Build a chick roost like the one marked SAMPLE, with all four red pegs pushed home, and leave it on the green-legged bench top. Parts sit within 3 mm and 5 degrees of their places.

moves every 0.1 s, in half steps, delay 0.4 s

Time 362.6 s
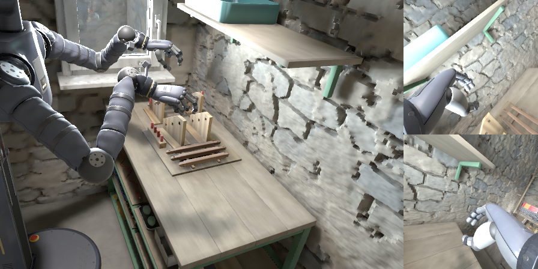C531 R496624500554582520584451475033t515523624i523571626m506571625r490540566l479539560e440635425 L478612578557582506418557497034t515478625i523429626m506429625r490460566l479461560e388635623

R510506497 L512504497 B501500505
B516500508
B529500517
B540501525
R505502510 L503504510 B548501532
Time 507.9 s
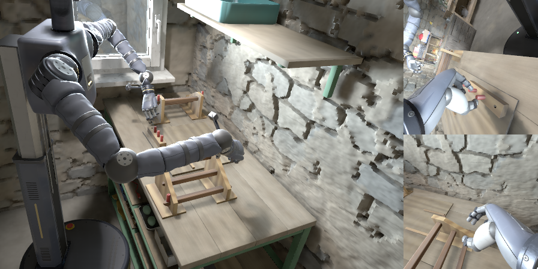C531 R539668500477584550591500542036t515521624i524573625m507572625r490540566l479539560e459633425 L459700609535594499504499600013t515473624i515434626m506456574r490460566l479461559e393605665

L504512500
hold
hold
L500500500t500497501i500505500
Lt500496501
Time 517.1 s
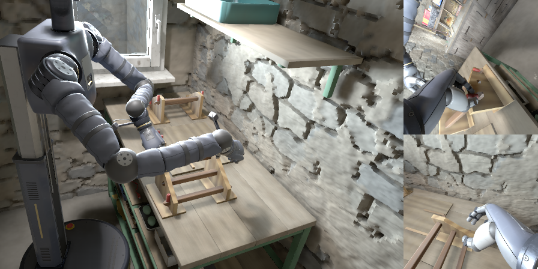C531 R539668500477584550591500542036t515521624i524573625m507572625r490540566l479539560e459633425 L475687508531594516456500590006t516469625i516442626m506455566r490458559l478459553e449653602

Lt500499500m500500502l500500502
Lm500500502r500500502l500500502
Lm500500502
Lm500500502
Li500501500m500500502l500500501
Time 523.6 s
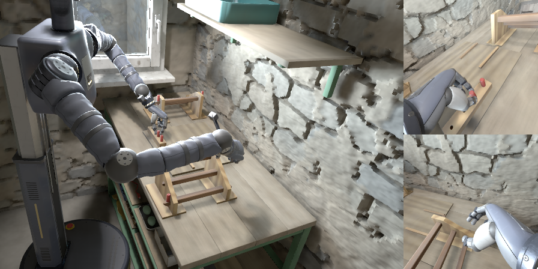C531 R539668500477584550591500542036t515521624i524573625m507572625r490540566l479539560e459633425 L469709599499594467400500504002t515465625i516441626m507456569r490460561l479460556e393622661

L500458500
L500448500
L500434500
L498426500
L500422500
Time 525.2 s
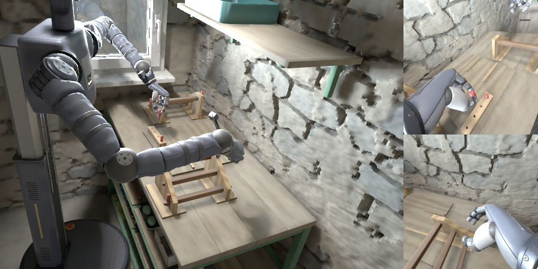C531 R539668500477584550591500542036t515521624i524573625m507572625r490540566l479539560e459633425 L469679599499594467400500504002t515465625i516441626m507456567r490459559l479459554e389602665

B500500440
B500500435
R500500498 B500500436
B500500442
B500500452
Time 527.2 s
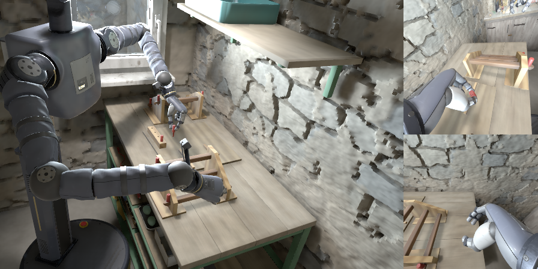C531 R521668447496584555600500508036t515521624i524573625m507572625r490540566l479539560e420633403 L489680564487594470408500539002t515465625i516441626m507456567r490459559l479459554e436602653

L575486464498532500500
L577484462496532502500
L577482462496532502500
L577484462496532500500
L577486462498532500500
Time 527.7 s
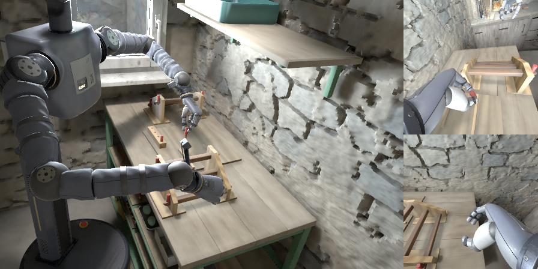C531 R521668447496584555600500508036t515521624i524573625m507572625r490540566l479539560e420633403 L505676557480594472418500558002t515465625i516441626m507456567r490459559l479459554e445614648

L577486464498530500500
L575488464498530500500
L564506469498526500500
L546526474498520500500
L523534484500510500500
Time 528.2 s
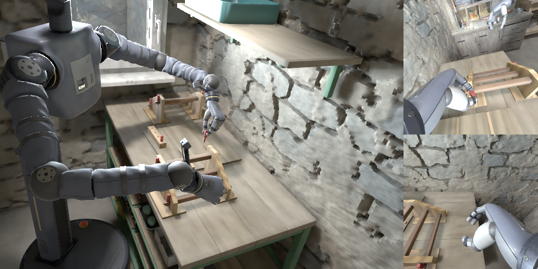C531 R521668447496584554600500508036t515521624i524573625m507572625r490540566l479539560e420633403 L526672546469592476440500580002t515465625i516441626m507456567r490459559l479459554e463628629

L505530494500504500500
L498520502
hold
hold
hold
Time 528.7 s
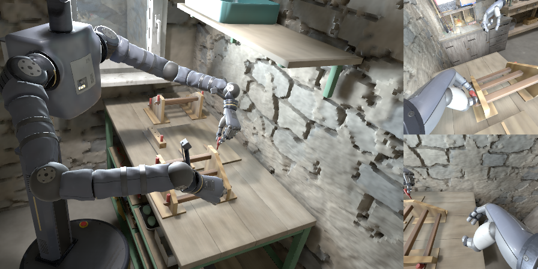C531 R521668446496584555600500508036t515521624i524573625m507572625r490540566l479539560e420633403 L538676539464591481456501590002t515465625i516441626m507456567r490459559l479459554e477631608

L498504498
L498508498502500498500
L498508500
L498508500502500500500
L500508500
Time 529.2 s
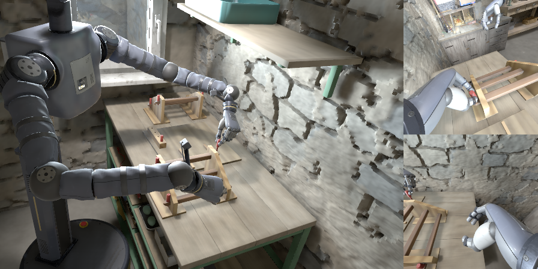C531 R521668447496584555600500508036t515521624i524573625m507572625r490540566l479539560e420633403 L538678540464591481456502590002t515465625i516441626m507456567r490459559l479459554e477632607

L500508500
L500508500
L500508500
hold
hold
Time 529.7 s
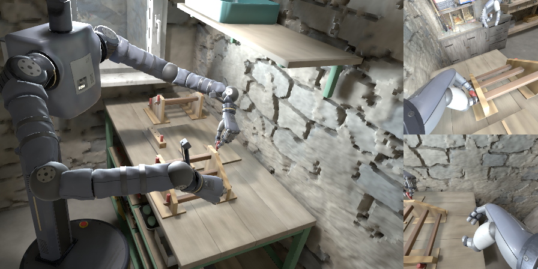C531 R521668447496584555600500508036t515521624i524573625m507572625r490540566l479539560e420633403 L538680540465592482456501590002t515465625i516441626m507456567r490459559l479459554e477633607

hold
L498502498500500498500
L498504498502500496500
L498506500502500496500e499496508
L496506498502500496500
L498508498502500496500
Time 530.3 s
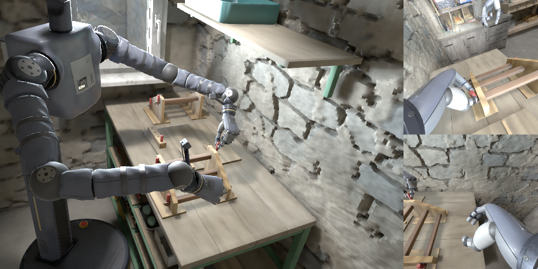C531 R521668447496584555600500508036t515521624i524573625m507572625r490540566l479539560e420633403 L538682540465592482456501590002t515465625i516441626m507456567r490459559l479459554e477633607

L498514500502500496500
L498516498502500496500
L498516498502500496500
L498510500
L498504500
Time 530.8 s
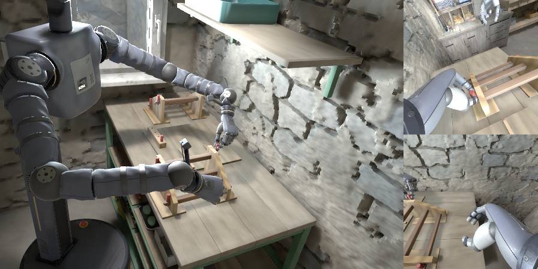C531 R521668447496584555600500508036t515521624i524573625m507572625r490540566l479539560e420633403 L537684539468593484456501590002t515465625i516441626m507456567r490459559l479459554e476633608

hold
L500500500
Lt500495499i501507498r500499499
Lt500498500i500502500r500499500
Lt500501500i500499500r500501500
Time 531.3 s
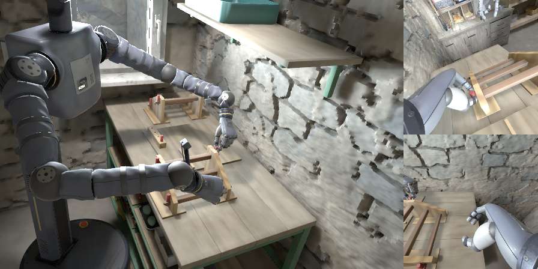C531 R521668447496584555600500508036t515521624i524573625m507572625r490540566l479539560e420633403 L537687539471594484456501590002t515465625i516441626m507456567r490459559l479459554e475634609

Lt500502500i500498500r500501500
Lt500503499i499497499
Lt500504500i499496500
Lt500505500i499494500m500500502r500500502l500500502
Lm500502504l500500503
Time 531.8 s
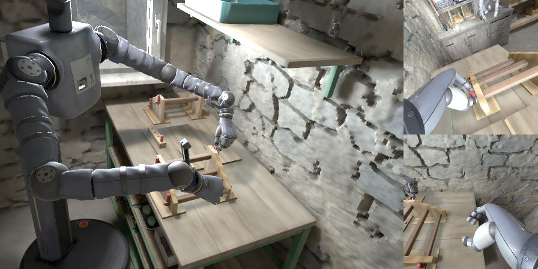C531 R521668447496584555600500508036t515521624i524573625m507572625r490540566l479539560e420633403 L537687539471594484456501590003t515466625i515440626m507456567r491459559l479459554e475634609

Lm500502504
Lm500501503r499500502
Lm500500502l500500502
Lr500500502
Lm499499502r500500502
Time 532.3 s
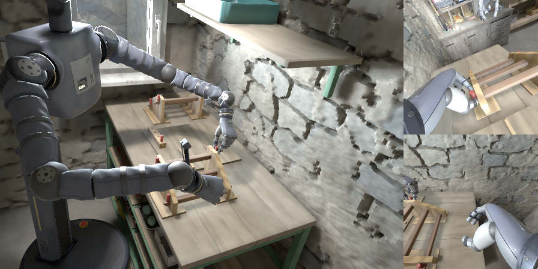C531 R521668447496584555600500508036t515521624i524573625m507572625r490540566l479539560e420633403 L537687539471594484456501590012t515472625i515434626m507457569r491460561l479459555e475635609

Lr500500502l500501501
Lr500500502
Li500501499m500499501r500500502
Ll501501501
hold
L500496500
L504484504
L509468507
L509456511
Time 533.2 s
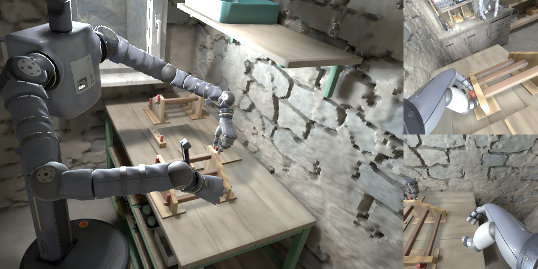C531 R521668447496584555600500508036t515521624i524573625m507572625r490540566l479539560e420633403 L537687539471594484456501590013t515473625i515434625m506457574r490460566l479461560e475635609

L501456516502502500500
L476478530502508498500
L451504542500512496500
L440518547500514498500
L439520545502514498500
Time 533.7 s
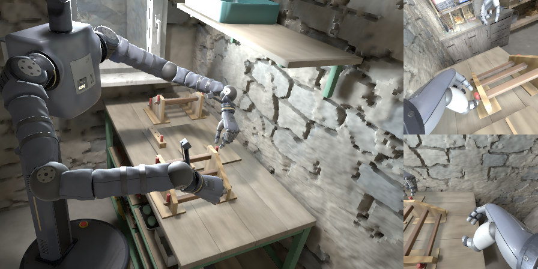C531 R521668447496584555600500508036t515521624i524573625m507572625r490540566l479539560e420633403 L539679541471594485456501590013t515473625i515434625m506457574r490460566l479461560e476632610

L441522543502514498500e462492551
L441522543500514498500
L439520545500514498500
L439520545502514498500
L439520545502514496500
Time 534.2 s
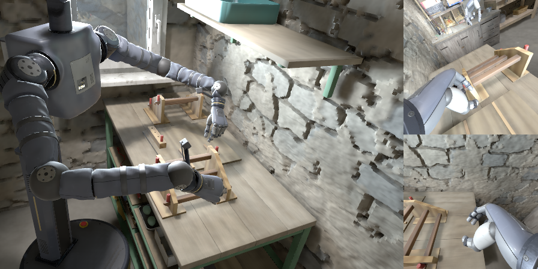C531 R521668447496584555600500508036t515521624i524573625m507572625r490540566l479539560e420633403 L525682552472596489467501594013t515473625i515434625m506457574r490460566l479461560e468632622

L439520545500514496500
L441522545500514498500
L441522543502514498500
L439520543502514498500
L439520545502514498500
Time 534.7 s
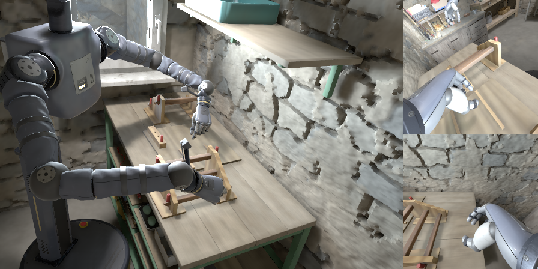C531 R521668447496584555600500508036t515521624i524573625m507572625r490540566l479539560e420633403 L509687565475597494480501598013t515473625i515434625m506457574r490460566l479461560e457629635

L439520545502512498500
L439520543500512498500
L441520543500514498500
L447520540502514498500
L457516534502510498500
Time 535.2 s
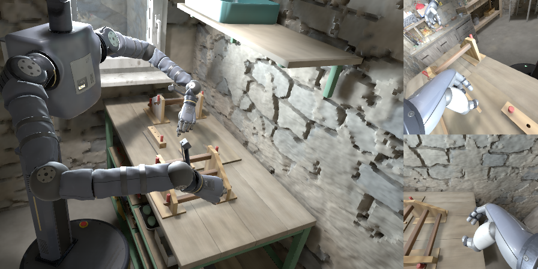C531 R521668447496584555600500508036t515521624i524573625m507572625r490540566l479539560e420633403 L492693577477597498493500600013t515473625i515434625m506457574r490460566l479461560e446622645

L468510523500506498500
L483506511500504500500
L496502504
hold
hold
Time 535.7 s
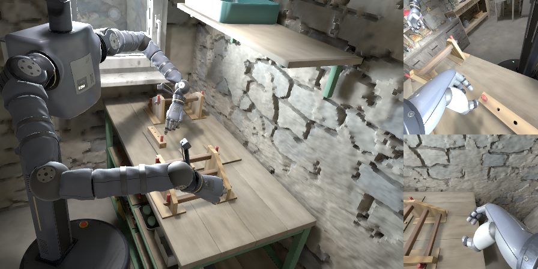C531 R521668447496584555600500508036t515521624i524573625m507572625r490540566l479539560e420633403 L478698588479598501504499600013t515473625i515434625m506457574r490460566l479461560e438612651

L498514498
L494528498
L490536499
L490538499
L492534501
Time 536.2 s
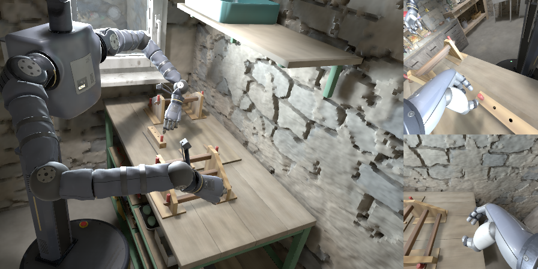C531 R521668447496584555600500508036t515521624i524573625m507572625r490540566l479539560e420633403 L477699589479598502505499600013t515473625i515434625m506457574r490460566l479461560e438611652

L494526500
L498514500
hold
hold
hold
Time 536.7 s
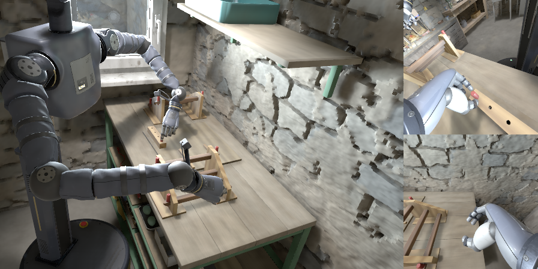C531 R521668447496584555600500508036t515521624i524573625m507572625r490540566l479539560e420633403 L475708589479598501505499600013t515473625i515434625m506457574r490460566l479461560e438616650

hold
Lt500494499i500503500
Li500504500
Lt500494500
Lt500496500i500504500
Lt500497500i500504500
Lt500496500i500504500
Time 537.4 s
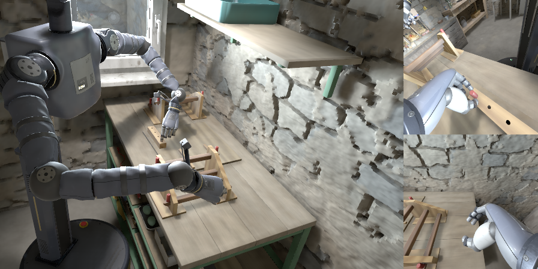C531 R521668447496584555600500508036t515521624i524573625m507572625r490540566l479539560e420633403 L475709589479598502505499600009t515470624i515435625m506457574r490460566l479461560e438617650

Lt500499500i500501500
Lt501495498i501504498m500500499r500500499l500500499
Li501505498m500500497r500500497l500500497
Lt501494498i501506498
Lm500500497r500500497l501500497
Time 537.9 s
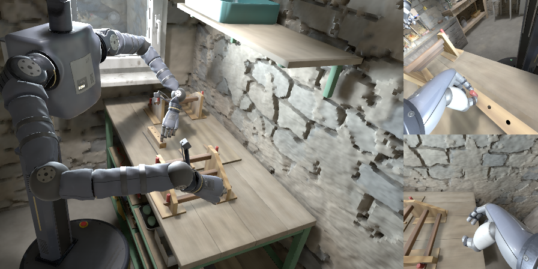C531 R521668447496584555600500508036t515521624i524573625m507572625r490540566l479539560e420633403 L475709589479598502505499600002t515465625i515439626m506457574r490460566l479461560e438617650

Lm500500497r500500497
Lm500500497r500500497l500499498
L498498500
L500486500m500500497r500499498l500499498
L500474500
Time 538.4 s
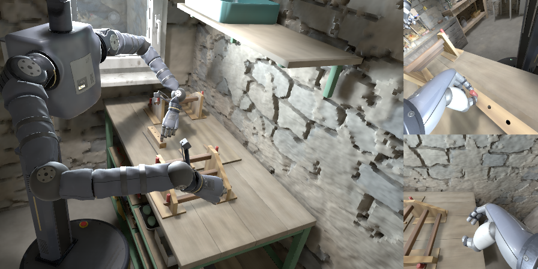C531 R521668447496584555600500508036t515521624i524573625m507572625r490540566l479539560e420633403 L475709589479598502505499600002t515465624i516440625m506456571r490460563l479461556e438617650

L500466500
L500460500
L500454500
L500448500
L500454500
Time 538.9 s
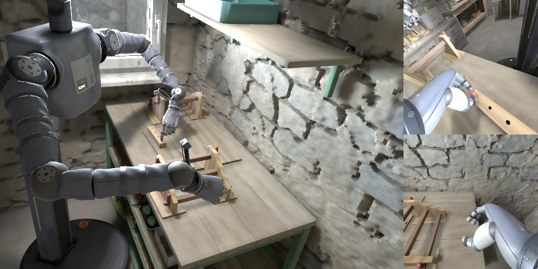C531 R521668447496584555600500508036t515521624i524573625m507572625r490540566l479539560e420633403 L475706589479598501505499600002t515465624i516440625m506456566r490459559l479460554e438615651

L500466500
L500482500500500500500
hold
L500500500
hold
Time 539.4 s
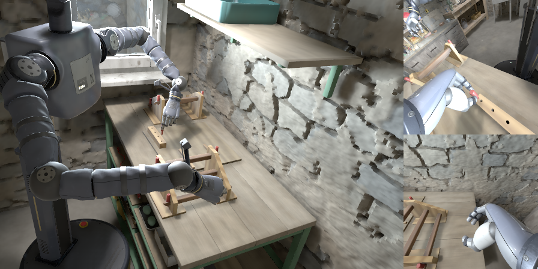C531 R521668447496584555600500508036t515521624i524573625m507572625r490540566l479539560e420633403 L475693589479598502505499600002t515465624i516440625m506456566r490459559l479460554e436606653

B500500499
B500500491
B500500475
L500500498 B500500458
R498500494 B500500445
L500498494 B500500437
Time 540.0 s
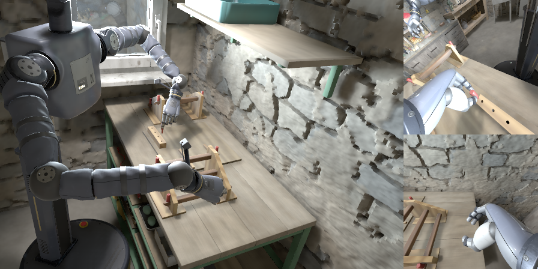C531 R521668446496584555600500508036t515521624i524573625m507572625r490540566l479539560e420633403 L475692589479598502505499600002t515465624i516440625m506456566r490459559l479460554e436604653

R498500496 B500500435
B500500438
L500500502 B500500447
B500500459
B500500475
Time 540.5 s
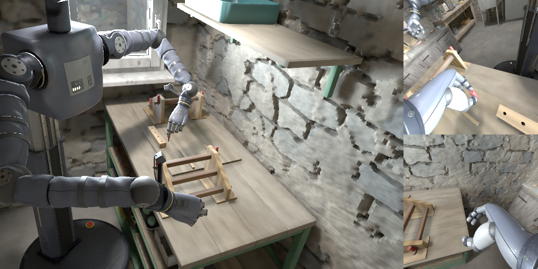C531 R503668421506584554599500489036t515521624i524573625m507572625r490540566l479539560e400633398 L485692569480598506523499597002t515465624i516440625m506456566r490459559l479460554e456604642

R502500504 L500500504
hold
R502500504
hold
hold
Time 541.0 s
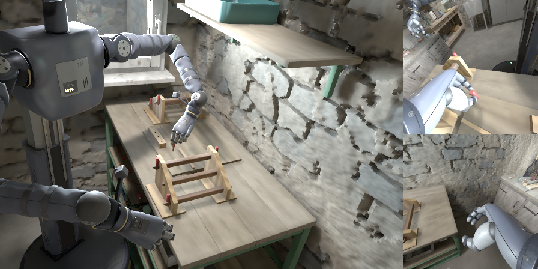C531 R485668402515584553596500474036t515521624i524573625m507572625r490540566l479539560e376633396 L491692551481598509539499592002t515465624i516440625m506456566r490459559l479460554e476605626

hold
L513488491500494500500
L529478482500488502500
L546466472500484502500
L559458463500478502500
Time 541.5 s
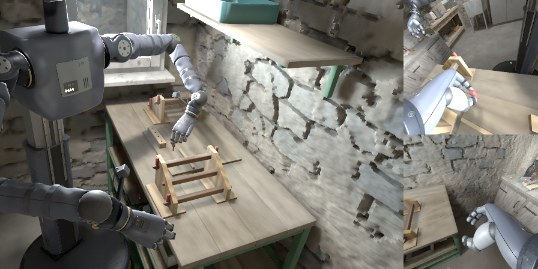C531 R486668403514584553597500474036t515521624i524573625m507572625r490540566l479539560e377633397 L491692552481598509538499592002t515465624i516440625m506456566r490459559l479460554e476604626

L571454456498474502500
L576456452498472502500
L580462449500470502500
L584468447500468504500
L586478445500466504500
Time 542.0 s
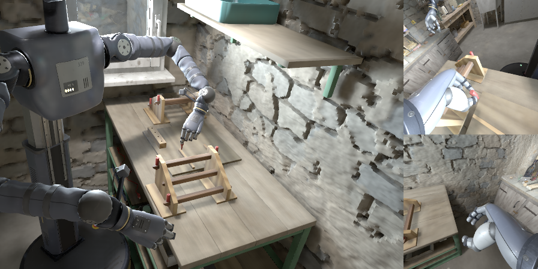C531 R486668403514584553597500474036t515521624i524573625m507572625r490540566l479539560e377633396 L502684545478597505524500597002t515465624i516440625m506456566r490459559l479460554e477607624

L586486445500466502500
L586496445498468502500
L584506447498468502500e533528439
L582520449500468502500
L578532451500470500500
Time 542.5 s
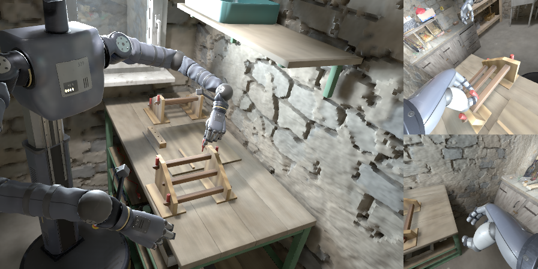C531 R486668403514584553597500474036t515521624i524573625m507572625r490540566l479539560e377633396 L525675531474597498494500600002t515465624i516440625m506456566r490459559l479460554e484619614

L565550457500474500500
L549564466500480500500
L532572477500486498500
L517572487500490498500
L505558494
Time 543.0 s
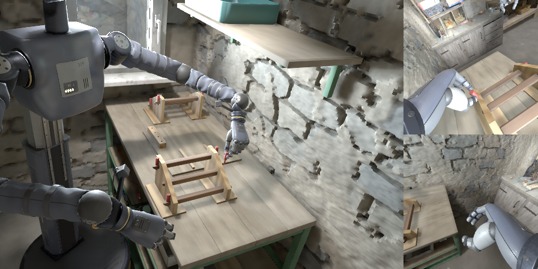C531 R486668403514584553597500474036t515521624i524573625m507572625r490540566l479539560e377633396 L547680516473596489465500594002t515465624i516440625m506456566r490459559l479460554e493628596

L498540498
L498522500
L498508500
hold
hold
